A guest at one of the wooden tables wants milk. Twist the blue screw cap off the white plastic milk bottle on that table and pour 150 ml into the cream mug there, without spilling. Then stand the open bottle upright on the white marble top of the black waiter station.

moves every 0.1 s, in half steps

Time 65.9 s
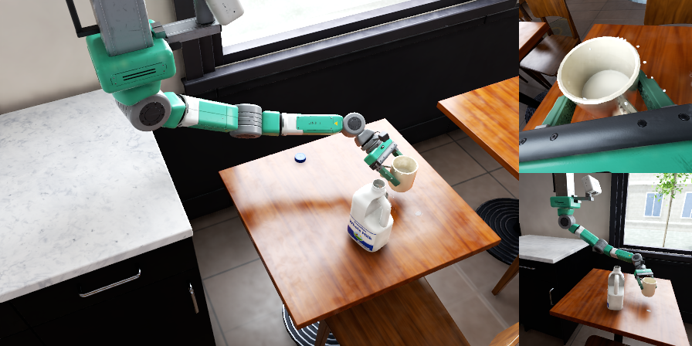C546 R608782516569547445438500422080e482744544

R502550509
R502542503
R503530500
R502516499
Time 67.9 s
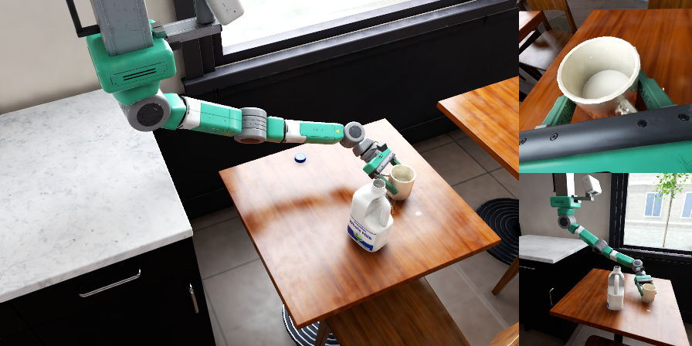C546 R609793518570547445438500421080e486743537

R497498500
hold
hold
hold
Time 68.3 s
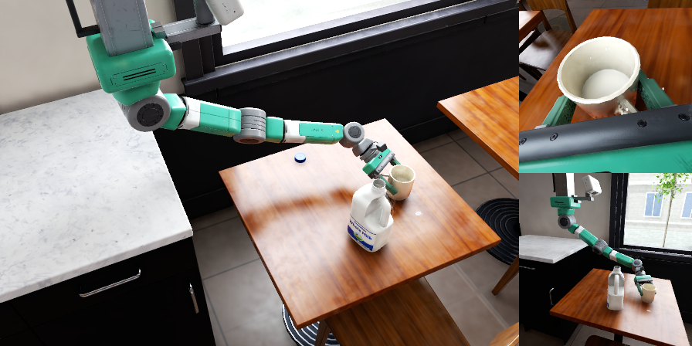C546 R609793517570547446438501421080e485743538

hold
R501500502498500501530
hold
R500500500
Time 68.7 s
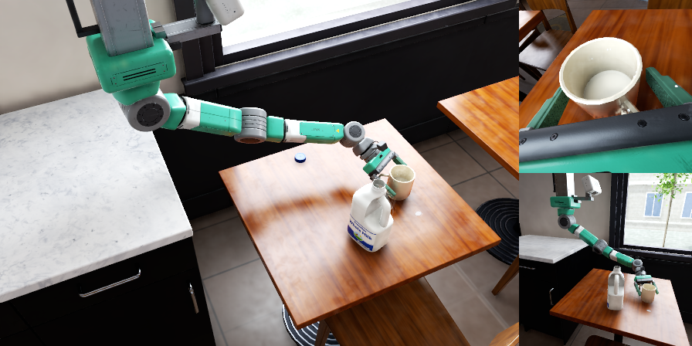C546 R609793518570547445438500421110e486743537

R497500500
R492496506
R485490514
R471482524
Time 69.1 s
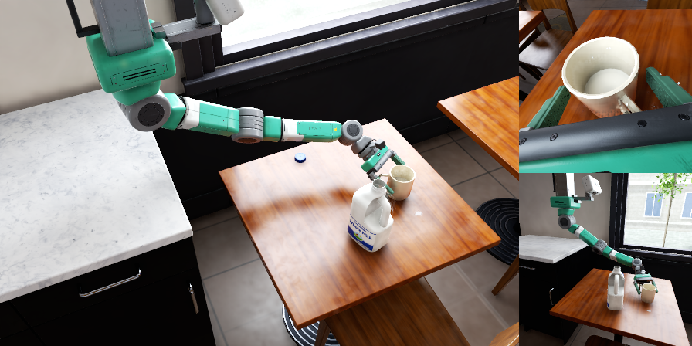C546 R607792519570547446438500421110e483745540

R458474531
R447470532500502500500
R439470525499504498500
R426476505495508496500
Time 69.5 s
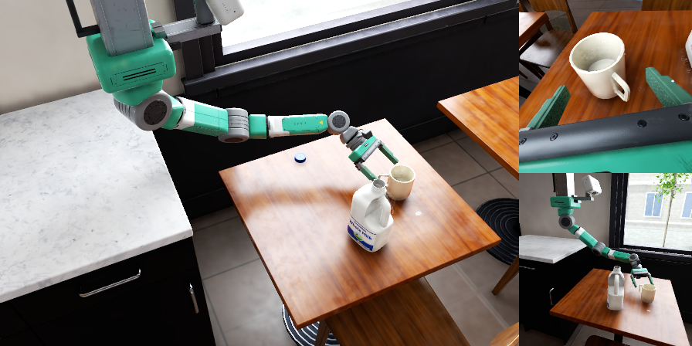C546 R596786525569546445437500422110e471752549

R415482483492512493500e420554517
R408488456490516490500e420558500
R410492435489518488500e424558482
R417492415489520488500e435556469
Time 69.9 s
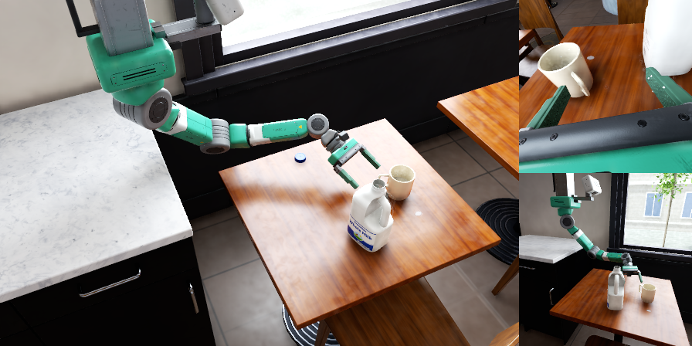C546 R578783515566538435430500429110e455764549

R427488405488518491500e447548462
R437486402490516493500
R446488403490514493500
R458490424492512493500
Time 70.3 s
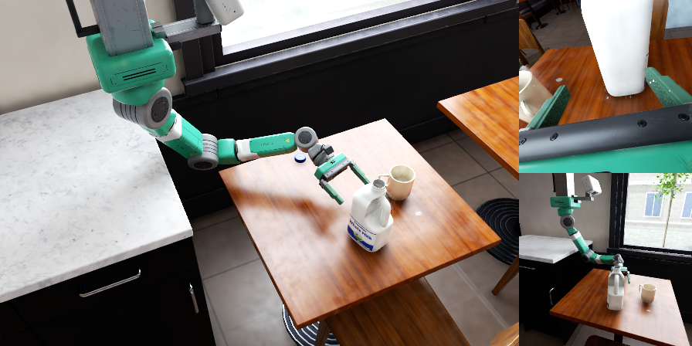C546 R566780496561530426423500436110e445773541

R471492447495508496500
R485496474
hold
R500500500499502498500
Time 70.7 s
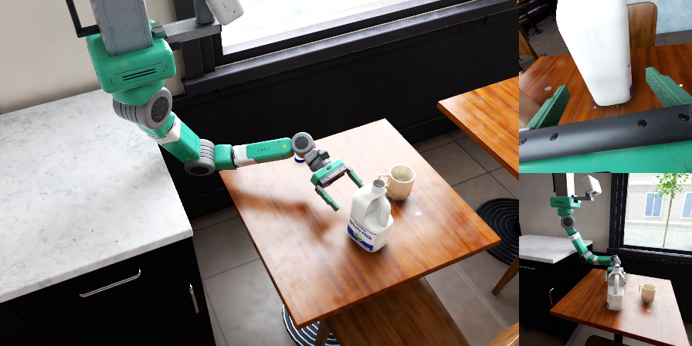C546 R563780491559528425422499438110e442775537

R501500502
hold
hold
hold
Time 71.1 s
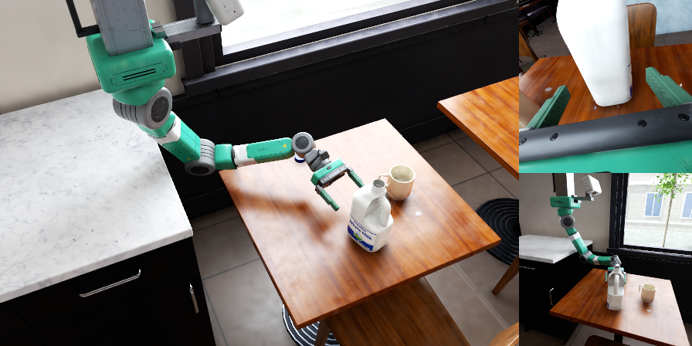C546 R563780491559527424421500439110e442775537

hold
R498502501
hold
hold
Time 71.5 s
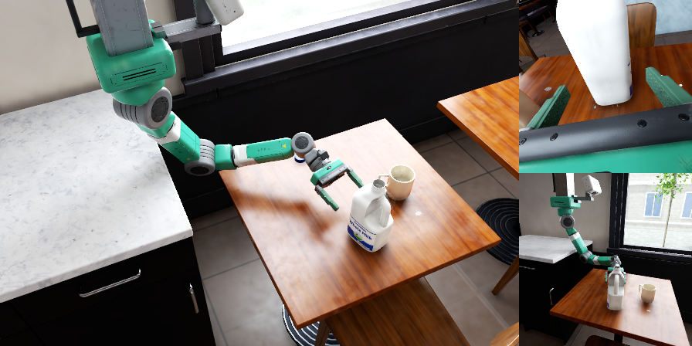C546 R563780491559527424421500439110e442775537

hold
R510504487
R521508472496500498500
R535512454494500495500
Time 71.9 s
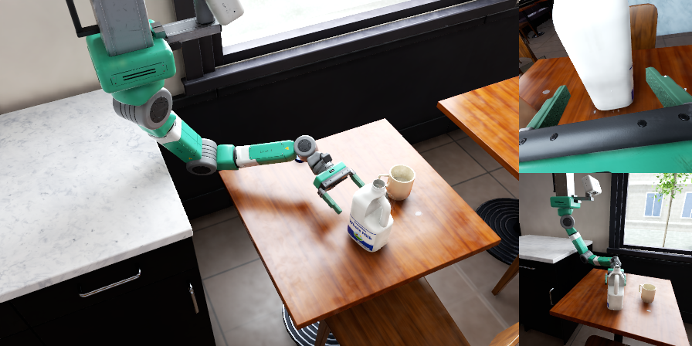C546 R565781489559526424421500439110e444775537

R543516443492500493500
R545516439494500495500
R543512443494498495500e543484491
R537510450495498496500
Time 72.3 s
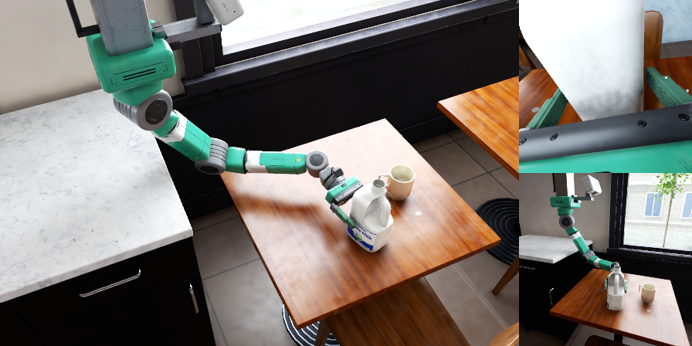C546 R575784476560520422421500439110e453772534

R530508460495500496500
R519504476
hold
R500500500500498500500
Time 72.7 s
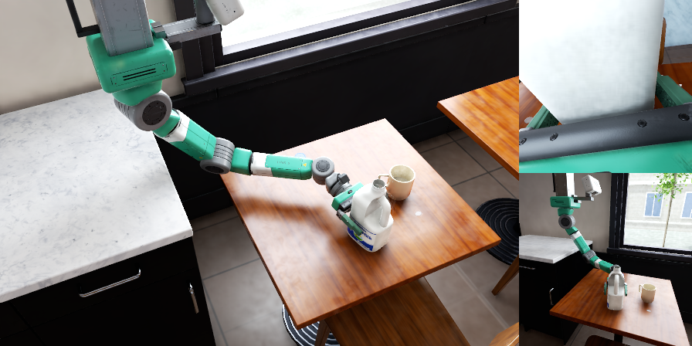C546 R578785471560518422421500439110e458770533

R500500500500498500460
R500500500500500500460
R500500500500500500460
R500500503500500500490
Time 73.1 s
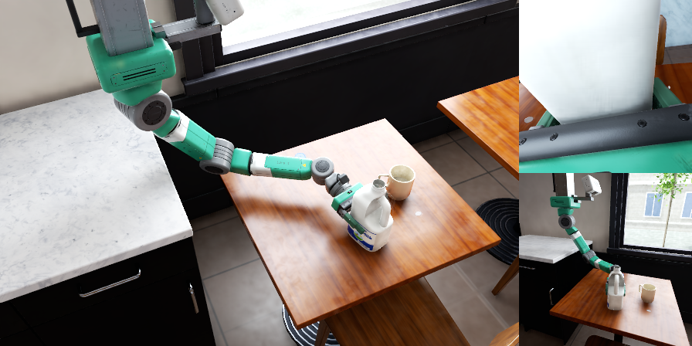C546 R578785471560517422421500439090e457770533

R500500503500500500490
R500500503500500500490
hold
hold
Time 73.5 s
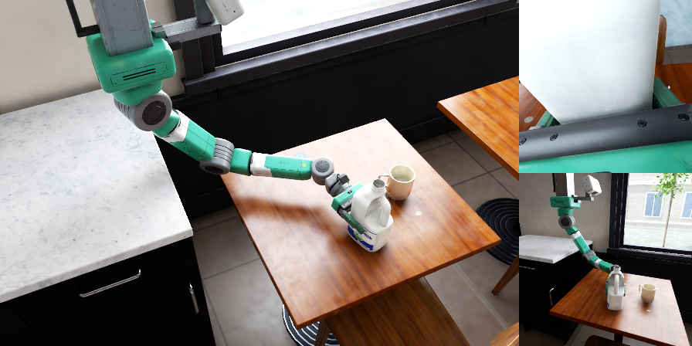C546 R578785471560517422421500439090e457770533

R500498503
R500492503e501490502
R501480502e501478502
R501464502e500466503
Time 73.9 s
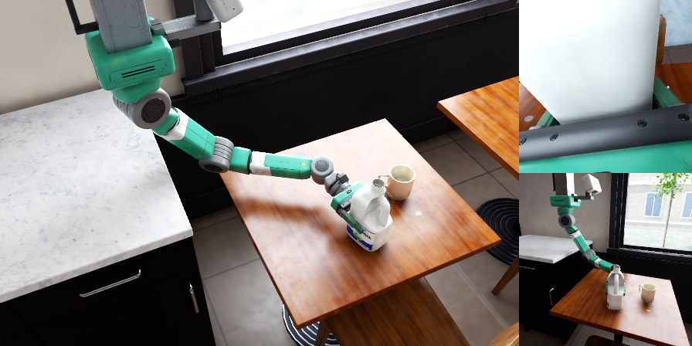C546 R577784472560519422421499439090e457769533

R504444499e500458503
R507434500e498454501
R504428502e498454504
R501436502e498456504
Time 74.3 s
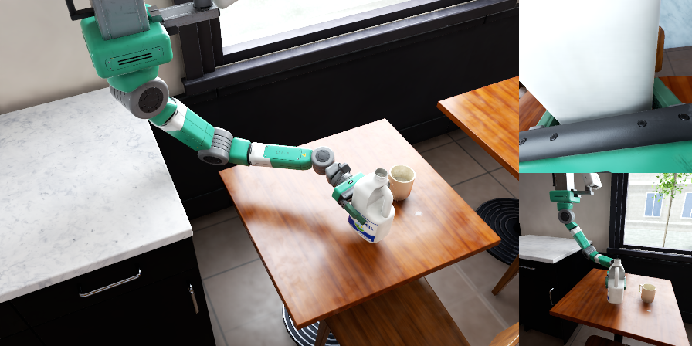C546 R577772472560518422421499439090e457760533

R503440500e500456503
R504448499e500456500
R504448499e500456500
R504446502e499456498
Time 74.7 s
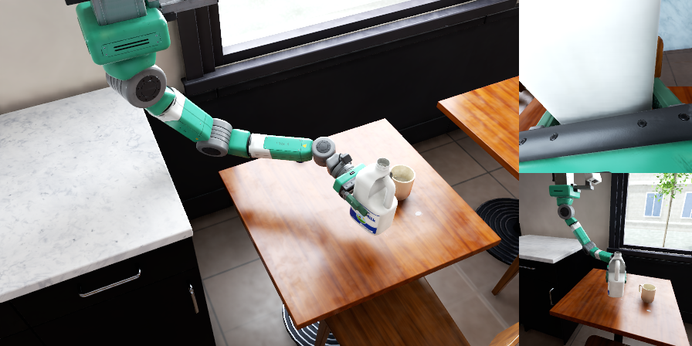C546 R577763472560518422421499439090e457751533

R503444500e498456501
R504448499e500456500
R504448499e500456500
R503450500e499456498
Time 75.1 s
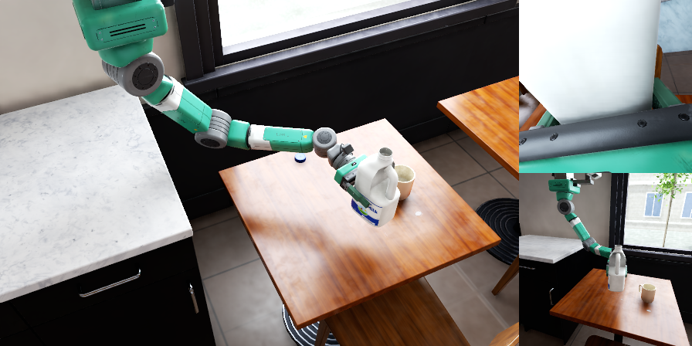C546 R577753472560518422421499439090e457742533

R503450500e497456500
R503448500e498456501
R503448500e498458501
R503450500e498458501
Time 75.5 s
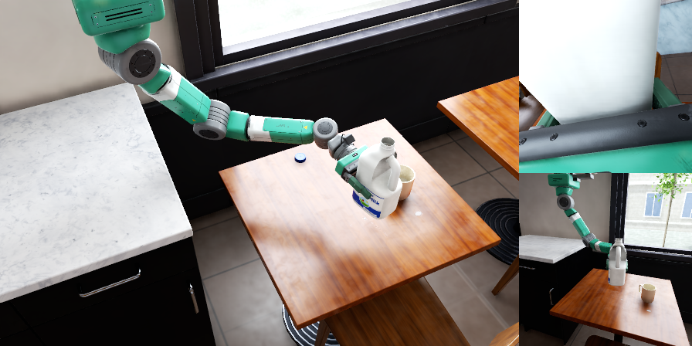C546 R577746472560518422421499439090e457733533

R503450500e500456500
R504446499e500456500
R504448499e500456500
R503450500e500458500
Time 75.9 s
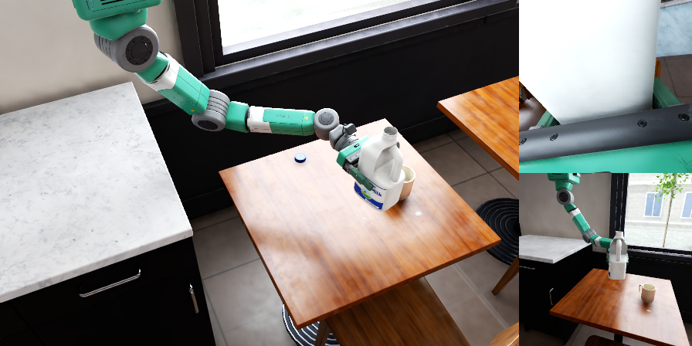C546 R577736472560518422421499439090e457724533

R502454499e497458500
R503460500e498460497
R503470500e499470498
R503482500e500484497
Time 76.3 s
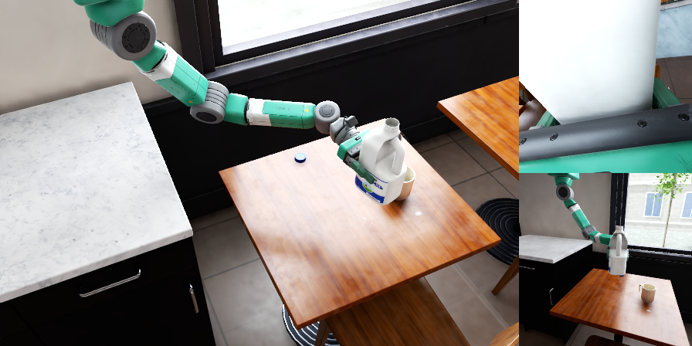C546 R577730472560518422421500439090e457716533

Re500498500
hold
hold
hold
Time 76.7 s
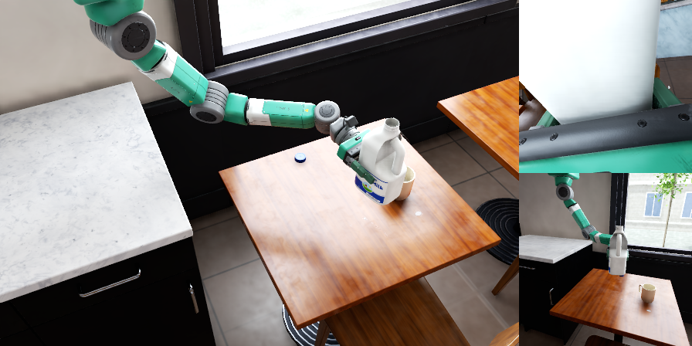C546 R577730472560518422421499439090e457715533

hold
B499500500
B495500502
B489500504
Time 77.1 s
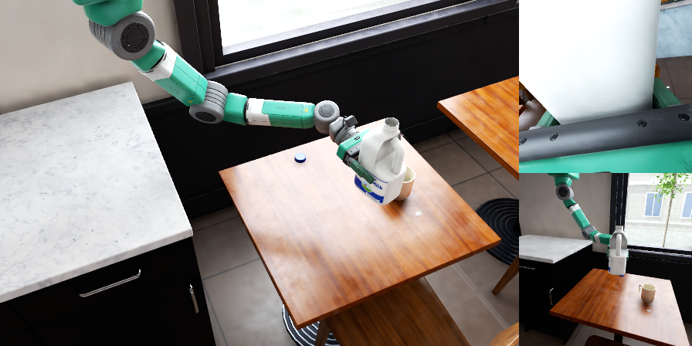C546 R577730472561518423421500438090e457715533

B483500506
B477500507
B471501509
B465501512
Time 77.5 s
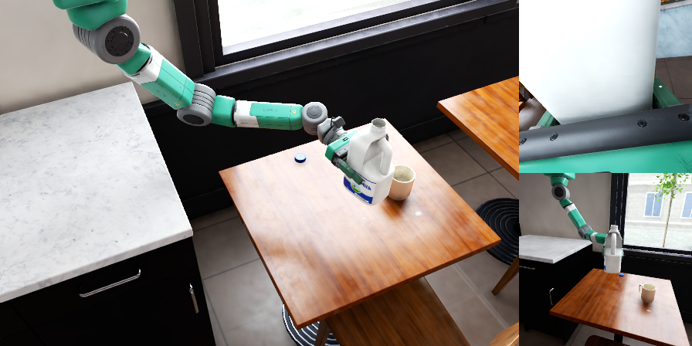C546 R568730471562518424423499437090e448715530

B459501514
B454502516
B450503517
B445503518
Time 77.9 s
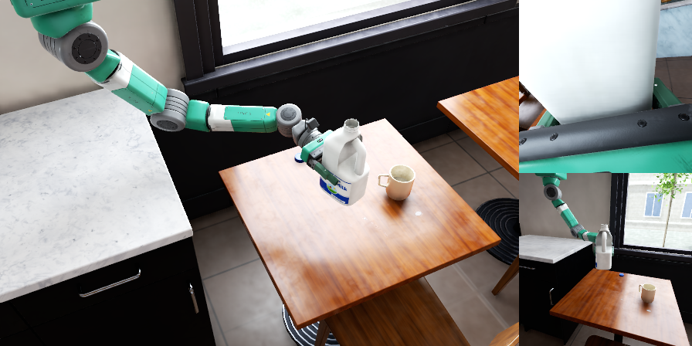C546 R551730471566518427426499433090e429715524

B442505519
B437506521
B434507522
B431508523
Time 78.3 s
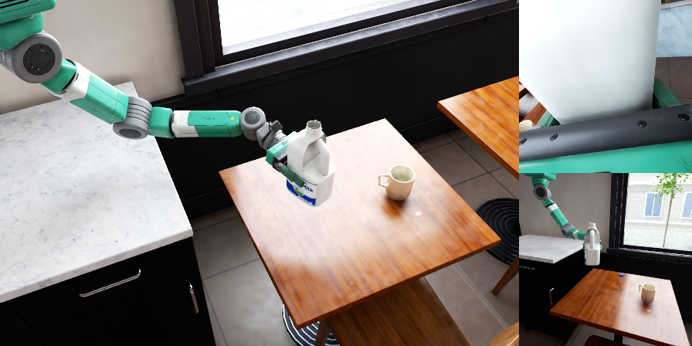C546 R527730471570518431430499429090e403715516

B429510524
B427512524
B426513525
B426514525
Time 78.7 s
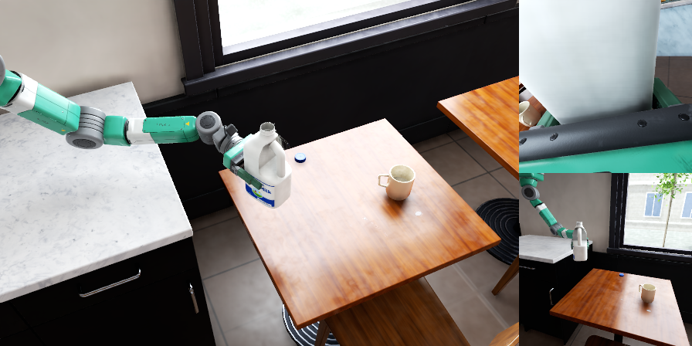C546 R502730471574518436435499424090e373715507

R504490499498500497500 B426516525
B427517525
B427518525
B429519524
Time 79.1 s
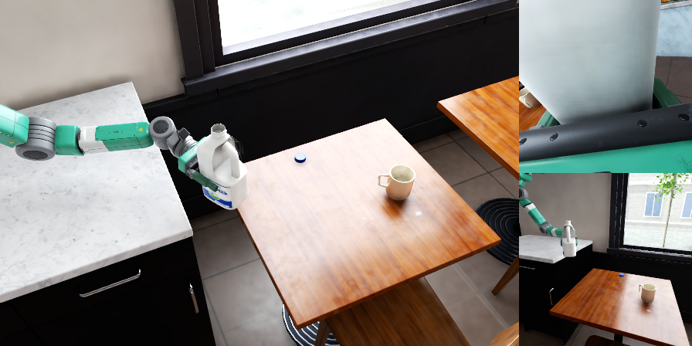C546 R469730470580517442441499419090e341715497

B432520523
B434521523
B438521522
B441520521
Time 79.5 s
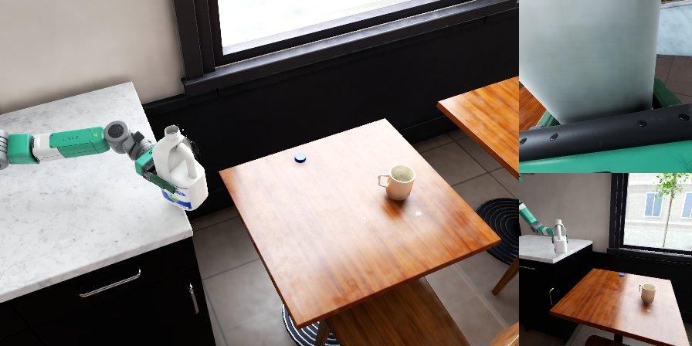C546 R442730470583517447447499415090e311715487

B445520520
B449520518
B454518516
B459517515
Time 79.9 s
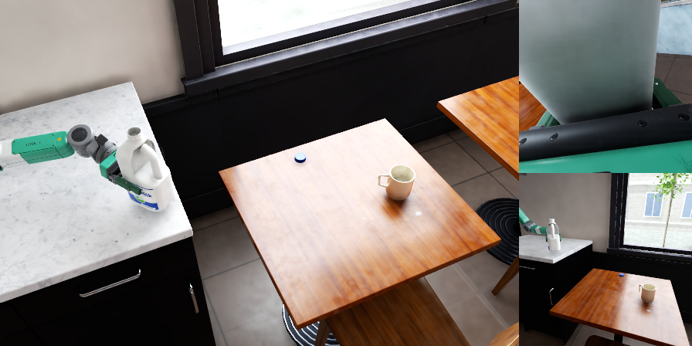C546 R420730469586517452451499413090e288715480

B464516513
B468514512
B474511510
B480509508
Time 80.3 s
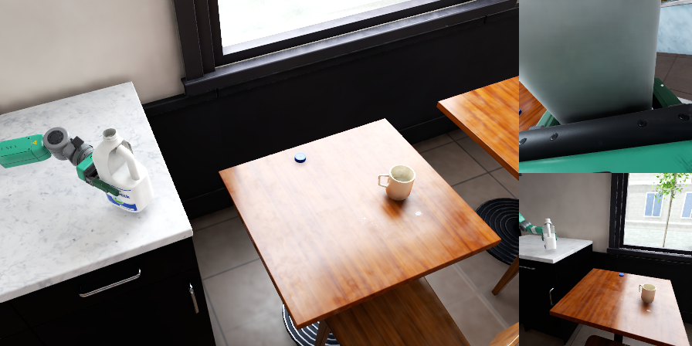C546 R406730469587517455454499411090e273716475

B486507505
B491505503
hold
hold
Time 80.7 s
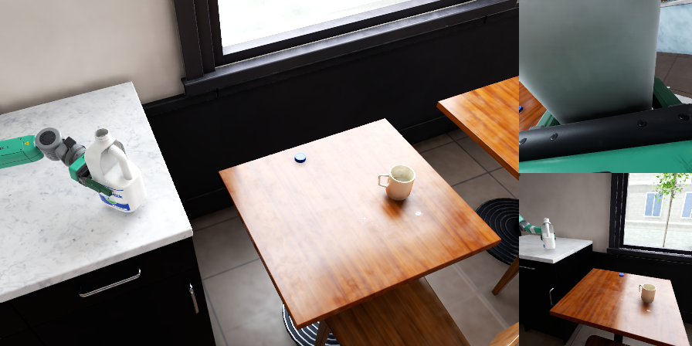C546 R402730469588517455455499411090e268716473

hold
hold
R501492502
hold
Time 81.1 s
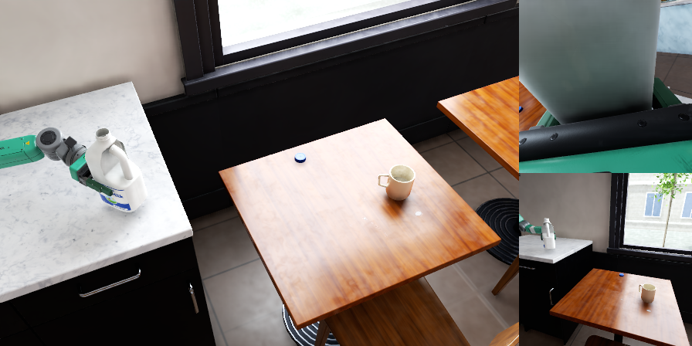C546 R403730469588517455455499411090e268716473

hold
R503504500
R503518500
R503530500
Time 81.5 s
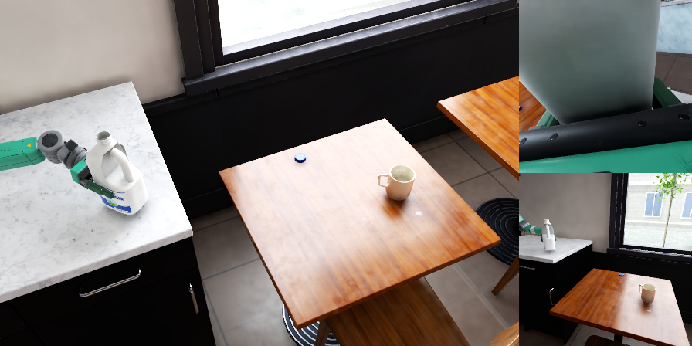C546 R403733469588517455455500411090e268716473

R502530503
R502518503
hold
hold
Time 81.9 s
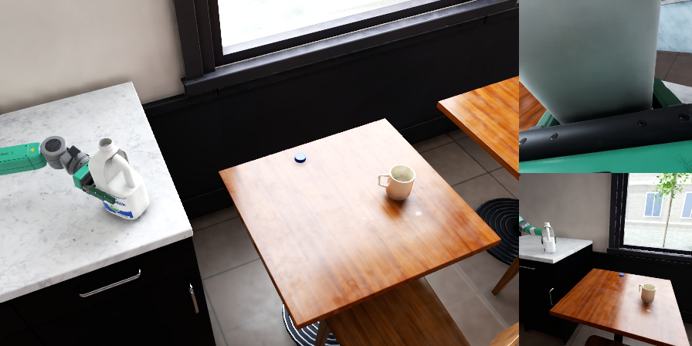C546 R402738469588517455455499411090e269716471

hold
hold
hold
hold
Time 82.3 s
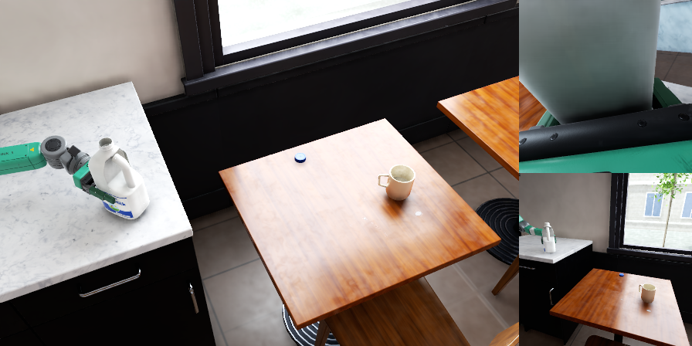C546 R402738469588517455455499411090e269716471

R507488502
hold
R507488502
hold
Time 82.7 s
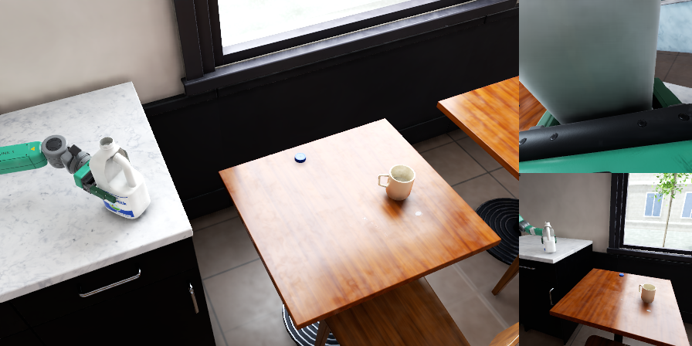C546 R403737470588517455455499411090e270716472

hold
R503492500500500497500
R503496500500498497500
R503502500
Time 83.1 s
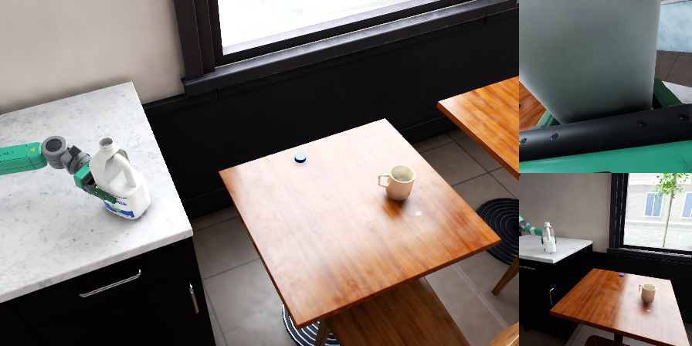C546 R403738469588517456455500410090e269716471

R503504500
R502504503
R502504503
R503504500
